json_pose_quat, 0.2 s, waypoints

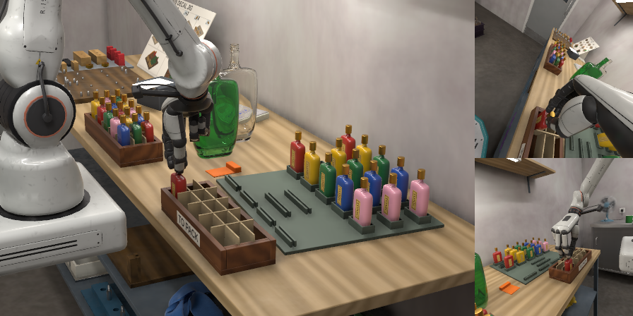R 396 173 128, 1 2 -100, 26 97 3, 5, tips 21 51 176, 34 79 178, 9 77 177, -14 61 79, -31 59 72. Base. Camera -211 -1328 742, 42 84 -35, 89 -45 0
{"arm": {"position": [0.396, 0.173, 0.128], "rotation": [0.005, 0.129, 0.992, 0.012], "gripper": 0.005, "thumb": [0.021, 0.051, 0.176], "index": [0.034, 0.079, 0.178], "middle": [0.009, 0.077, 0.177], "ring": [-0.014, 0.061, 0.079], "little": [-0.031, 0.059, 0.072]}, "base": [0.000, 0.000, 0.000]}

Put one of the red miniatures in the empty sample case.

{"arm": {"position": [0.396, 0.173, 0.126], "thumb": [0.021, 0.050, 0.176], "index": [0.034, 0.080, 0.178], "middle": [0.009, 0.078, 0.177], "ring": [-0.015, 0.061, 0.079], "little": [-0.030, 0.059, 0.073]}}
